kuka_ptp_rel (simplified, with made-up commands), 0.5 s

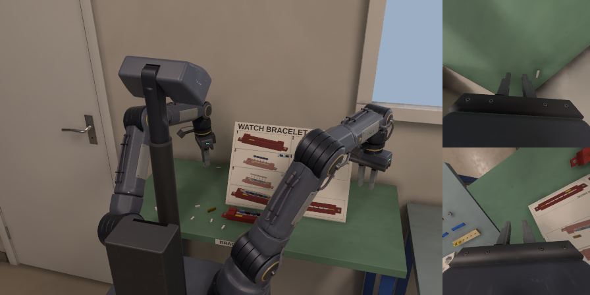R joints 32 8 7 77 -19 87 -1, 383 -473 180, 0 0 -100, 41 91 0, 23. L joints -18 45 -7 64 -12 75 -41, 585 120 70, 2 -5 -100, 83 56 -1, 23. Torso joints 483. Base. Camera -766 -379 887, 84 27 -47, 29 -96 -3

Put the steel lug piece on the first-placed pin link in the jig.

R: PTP_REL {A1 0.03, A2 -0.10, A3 -0.01, A4 0.08, A5 0.03, A6 -0.03, A7 -0.05}
L: PTP_REL {A1 5.15, A2 10.36, A3 0.40, A4 -15.94, A5 0.66, A6 4.21, A7 -5.03}
